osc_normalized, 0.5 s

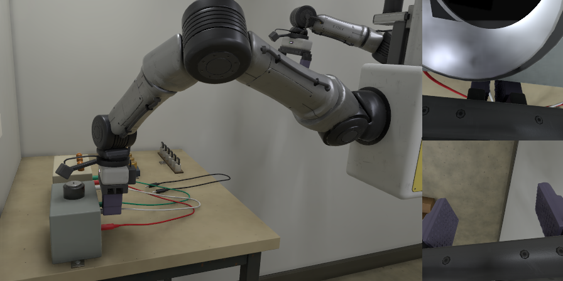R 504 58 357, 7 12 -99, 96 27 9, 94. L 180 700 57, 0 4 -100, 100 0 0, 10. Base. Camera -586 781 405, 90 -36 -24, -36 -93 5

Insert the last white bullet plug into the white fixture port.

[0.000, 0.000, 0.000, 0.000, 0.000, 0.000, -1.00, -0.003, 0.092, 0.016, 0.000, 0.000, 0.000, 1.00, 0.000, 0.000, 0.000]
